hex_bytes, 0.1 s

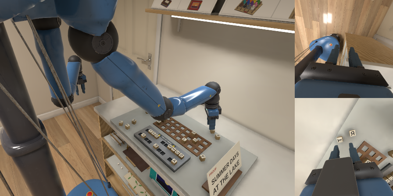R 377 583 728, 20 98 -2, -8 0 -100, 34. L -442 582 1038, 0 100 0, 75 0 66, 34. Base. Camera 1502, 2 51 86, 100 -4 0

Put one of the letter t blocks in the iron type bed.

82C7D984B80F7F17C8A3F800800800800800800A3F800800800
